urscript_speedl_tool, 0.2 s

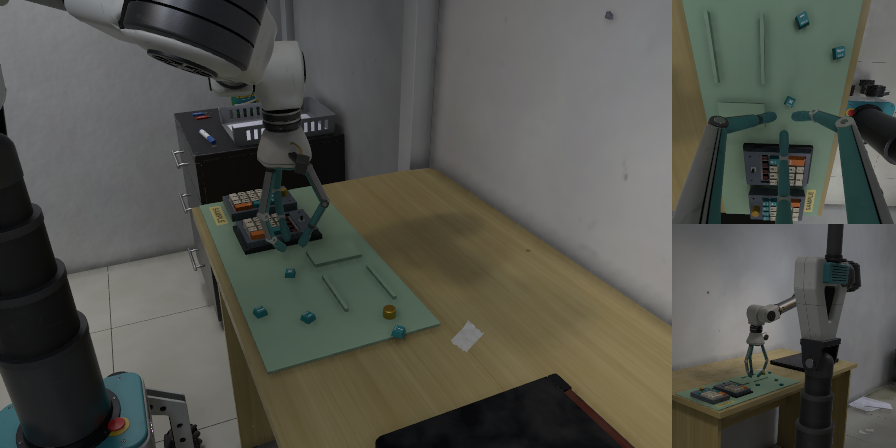R -87 465 822, 0 100 1, -99 0 11, 27, tips 0 -20 199, 17 10 199, -17 10 199. Base. Camera 528, -1 47 88, 100 2 0

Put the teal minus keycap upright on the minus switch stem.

speedl(in_tool([0.236, -0.114, 0.002, 0.00, 0.03, 1.05]), a=5)
rq_move(216)
set_thumb([0.000, 0.000, 0.000])
set_index([0.000, 0.000, 0.000])
set_middle([0.000, 0.000, 0.000])
set_base([0.000, 0.000, 0.00])
